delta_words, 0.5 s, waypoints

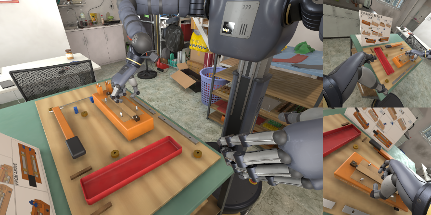R -144 337 581, 2 100 1, -78 2 -62, 23, tips 16 21 106, 17 73 107, 7 44 74, -10 40 66, -22 39 60. L 147 186 213, -19 57 80, 92 -18 34, 96, tips 15 12 123, 21 -106 124, 4 -106 125, -13 -107 122, -28 -104 102. Base. Camera 441, -2 54 84, 100 3 0

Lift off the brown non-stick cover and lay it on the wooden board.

R left 30 down 7 away 12 tipleft 1 open 1t500500500i500500500m500500500r500500499l500500500 L right 0 B500500500
